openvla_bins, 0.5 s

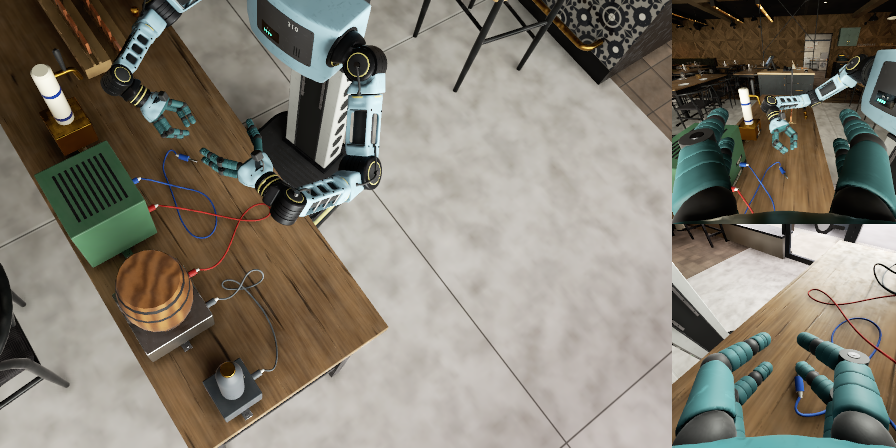R -432 -276 1755, 71 50 50, -31 86 -41, 26, tips 19 -21 131, 19 21 131, -19 21 131, -19 -21 131. L -254 -193 1451, -66 -69 29, 75 -57 35, 112, tips 19 66 131, 19 -66 131, -19 -66 131, -19 66 131. Base. Camera 1683, 12 -39 -91

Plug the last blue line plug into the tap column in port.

134 121 158 129 124 122 60 128 128 128 128 128 128 128 128 128 128 128 128 128 127 128 128 128 128 255 128 128 128 128 128 128 128 128 128 128 128 128 128 128 128
